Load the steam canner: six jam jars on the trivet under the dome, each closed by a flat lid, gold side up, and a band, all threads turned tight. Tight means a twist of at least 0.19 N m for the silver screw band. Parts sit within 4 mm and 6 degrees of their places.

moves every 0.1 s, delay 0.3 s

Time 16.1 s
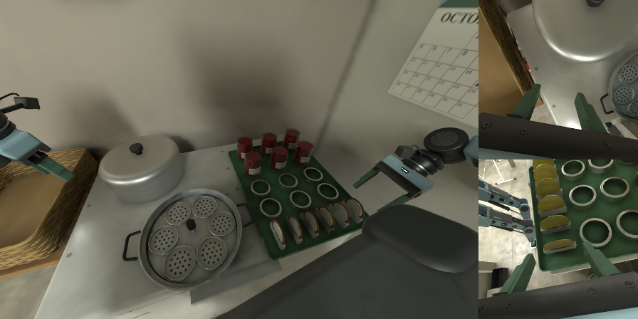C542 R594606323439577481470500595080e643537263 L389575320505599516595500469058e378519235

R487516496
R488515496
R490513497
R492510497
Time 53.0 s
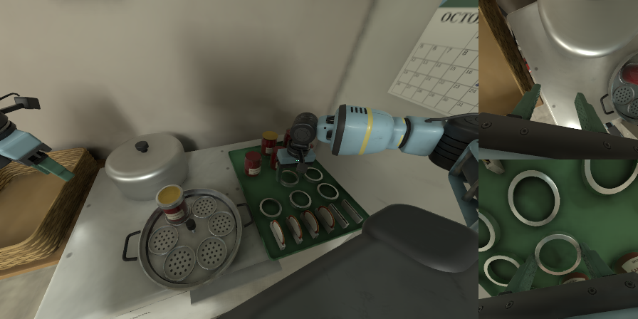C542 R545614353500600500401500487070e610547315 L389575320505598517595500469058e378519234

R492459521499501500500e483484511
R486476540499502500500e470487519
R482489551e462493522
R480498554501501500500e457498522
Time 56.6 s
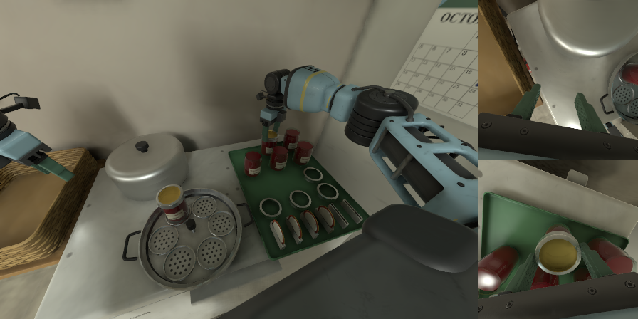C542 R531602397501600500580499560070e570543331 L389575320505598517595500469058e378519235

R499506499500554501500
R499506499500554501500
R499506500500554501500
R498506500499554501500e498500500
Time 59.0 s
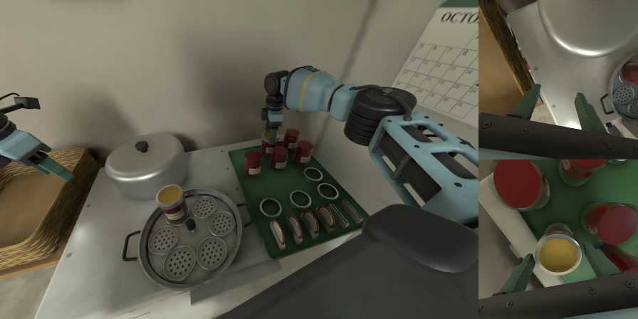C542 R531602397500600500524500403081e569542331 L389575320505598517595500469058e378519234

R500500500500451499500e498499500
R500501500500452499500
R500500500500458500500
R500501499500466500500
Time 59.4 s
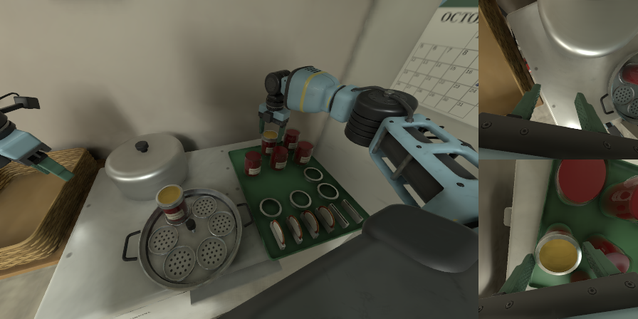C542 R531602397500600500583500445081e570543331 L389575320505598517595500469058e378519234

R500500500500480500500
R500500500500494500460
R500500500500500500460
R500500500500500500460
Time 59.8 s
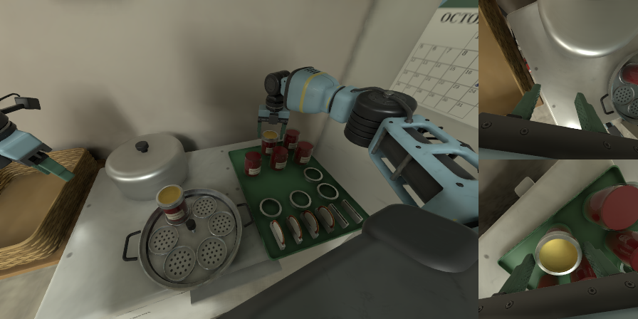C542 R531603397500600500600500492081e570544331 L389576320505598517595500469058e378519235

R500500500500500500490
R500501500500500500490
R500502500500500500490
R500504500
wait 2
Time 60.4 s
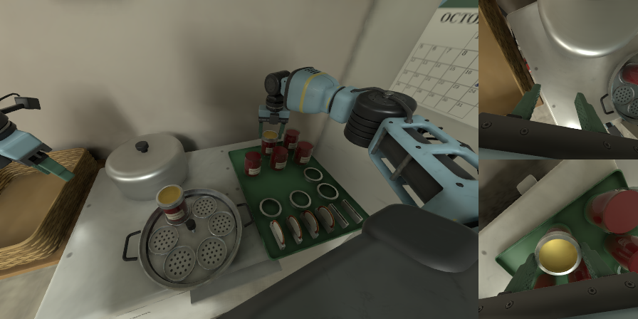C542 R531603397500600500600500492070e570544331 L389576320505598517595500469058e378519235

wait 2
R500506500500508500500
R500508500500521500500
R500511500499531500500
R500512500499537500500
R500513500499536500500
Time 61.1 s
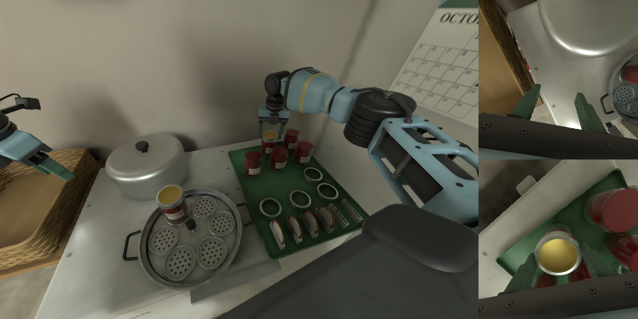C542 R531603397500600500599500483070e570544331 L389576320505598517595500469058e378519235

R500513500499530500500
R500514500499525500500
R500514500499523500500
R500514500499521500500
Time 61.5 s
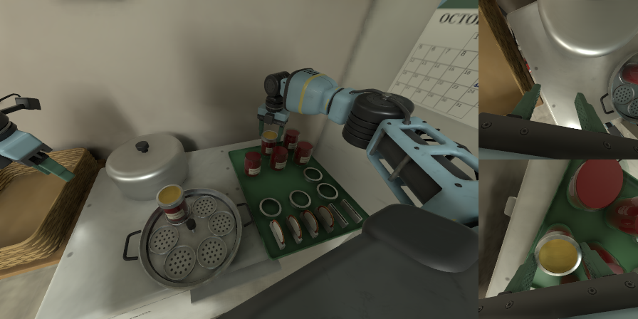C542 R531603398500600500578500437070e570545331 L389576320505598517595500469058e378519235

R501515500499516500500
R501515500499511500500
R500502502500495500500 L500501502
hold
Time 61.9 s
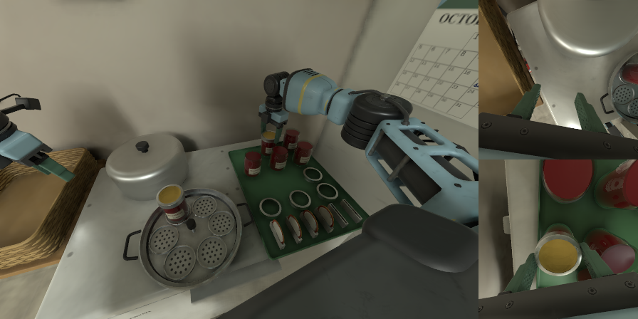C542 R531603398500600500555500416070e569545331 L389576320505598517595500469058e378519235

hold
hold
hold
R501492500
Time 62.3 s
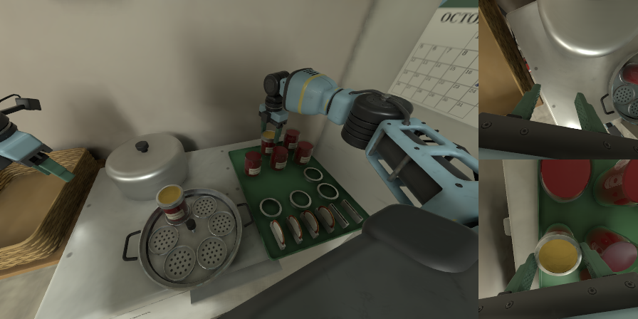C542 R531603397500600500557500418070e569545331 L389576320505598517595500469058e378519234

R500481499
R493466493500498500500
R487455485500494500500
R484450481500492500500e506476496
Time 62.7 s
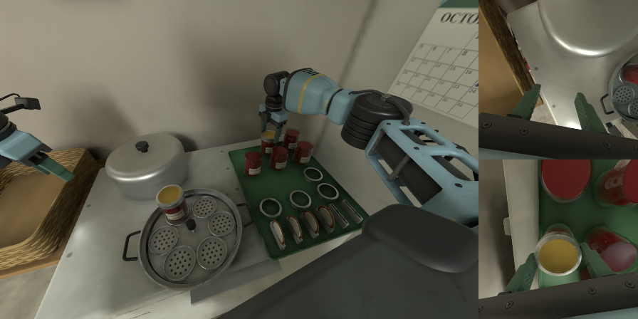C542 R531601397501600500557500418070e570544330 L389576320505599516595500469058e378519234

R483451479500490500500e502474497
R480454477500488500500e499476497
R477457474500487501500
R473465469500486500500
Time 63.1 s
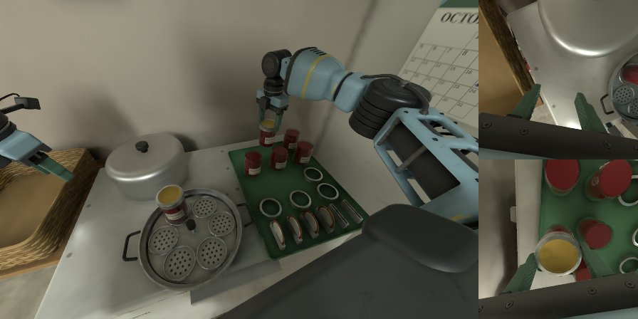C542 R525582391501600500564500423070e572534330 L389576320505598517595500469058e378519235

R470471465500484500500
R467482461499484500500
R465490459499484500500e493493499
R464496459500484500500e491494500
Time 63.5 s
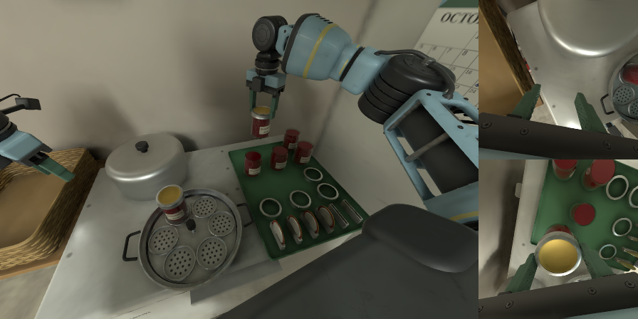C542 R515565379501600501579500438070e571527328 L389576320505598517595500469058e378519234

R464498458500484500500e487497500
R464500458499485500500e484499501
R464500458499485500500e481498500
R464499459500484501500e477497499
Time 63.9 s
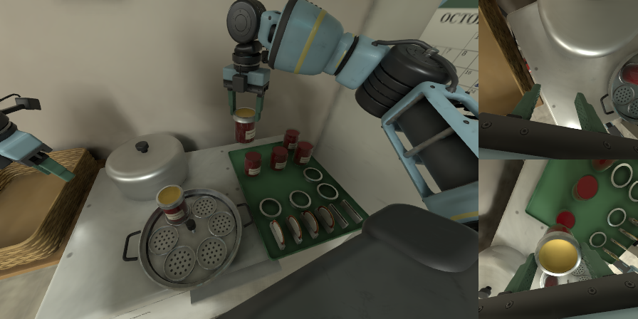C542 R499562361500600501592500460070e566525328 L389576320505598517595500469058e378519235

R465498458500484500500e475496498
R465498458500485500500e472494496
R464498458500486500500
R465501458500487500500
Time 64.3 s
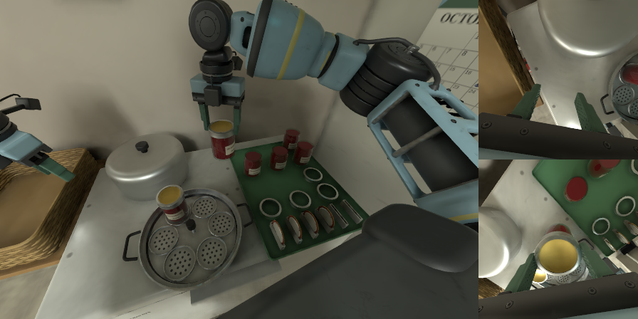C542 R484562342500600500599500483070e556524328 L389576320505599516595500469058e378519235

R465502459500487500500
R465506459500488500500
R465509459500489500500e465501489
R466512460499490501500e466502488
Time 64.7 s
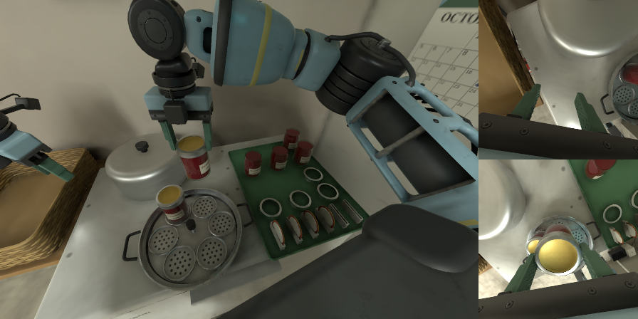C542 R468562323500600500600500504070e542522325 L389576320505599517595500469058e378519234

R469514463499491501500e466504487
R477513472500494500500e474504489
R485508483500496500500
R493504492
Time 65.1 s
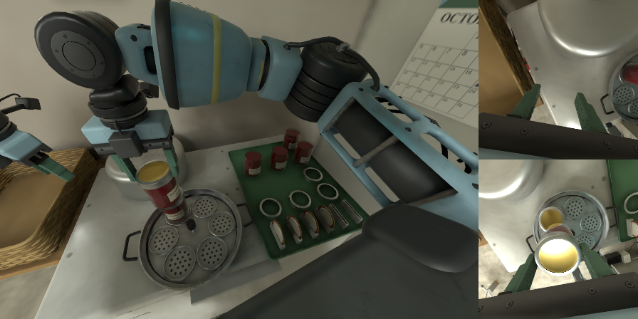C542 R453567305500600500598500521070e526524320 L389576320505598517595500469058e378519235

hold
hold
hold
hold
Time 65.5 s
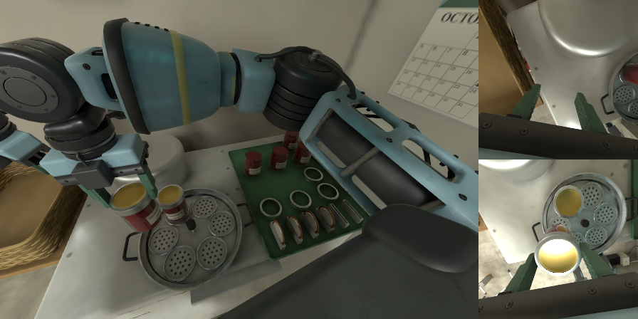C542 R447571298500600500597500526070e522525318 L389576320505598517595500469058e378519234

R501506500
R503515499
R503526499
R501535500
